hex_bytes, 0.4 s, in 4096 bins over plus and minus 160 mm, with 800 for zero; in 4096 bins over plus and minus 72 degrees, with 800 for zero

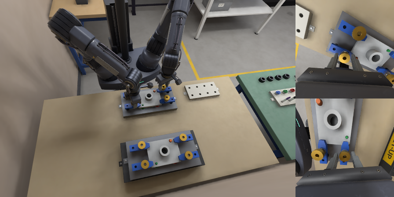R -38 732 390, -1 100 0, 36 0 -93, 41. L 138 732 506, 0 100 0, -84 0 -55, 41. Base. Camera 833, 5 87 50, 100 -6 0

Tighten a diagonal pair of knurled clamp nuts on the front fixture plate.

8028007FE7FC7FF2CDA007FF8018058057FD2C79FD800800800
